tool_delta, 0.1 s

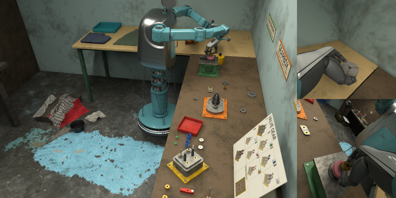R 472 931 1912, 0 100 0, -97 0 -25, 21, tips 17 22 106, 17 71 107, 6 44 74. L 627 888 2243, 59 71 -38, -54 1 -84, 35, tips 15 -12 125, 15 -79 125, 7 -45 63. Base. Camera 1086, -3 58 82, 100 5 0

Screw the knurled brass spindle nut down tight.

R500499500500501500499t500502500i500499500m500500500 L500500500500500500485t501481498i503519497 B500500500
